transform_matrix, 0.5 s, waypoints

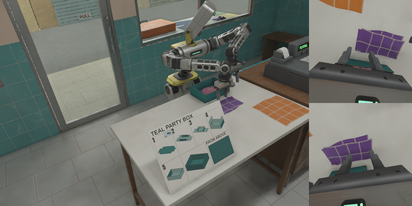R 551 -147 967, -4 0 -100, 1 -100 0, 52. L 476 35 980, 25 0 -97, 1 -100 0, 52. Base. Camera 1422 -1055 1732, -76 37 -54, 50 86 -10
right matrix: 0.999 0.014 -0.041 0.551 0.014 -1.000 -0.002 -0.147 -0.041 0.001 -0.999 0.967; gripper: 0.052
left matrix: 0.969 0.008 0.245 0.476 0.008 -1.000 0.003 0.035 0.245 -0.001 -0.969 0.980; gripper: 0.052
base: 0.000 0.000 0.000

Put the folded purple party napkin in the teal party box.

right matrix: 0.992 0.014 -0.124 0.566 0.014 -1.000 -0.005 -0.068 -0.125 0.003 -0.992 0.883
left matrix: 0.967 0.006 0.256 0.468 0.007 -1.000 0.000 -0.068 0.256 0.002 -0.967 0.886
